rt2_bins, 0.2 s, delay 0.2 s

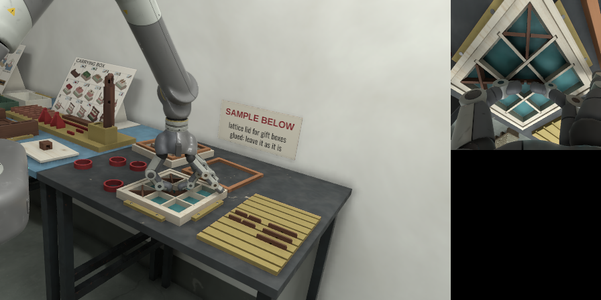R 517 206 25, 4 -1 -100, 96 -27 4, 14, tips 0 -19 158, 30 124 157, 0 18 160, -30 123 158. Camera 175 -613 447, 49 81 -31, 87 -48 11

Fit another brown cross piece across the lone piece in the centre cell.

0 130 124 135 128 128 131 229 128 129 127 128 128 128 128 127 128 128 128 128
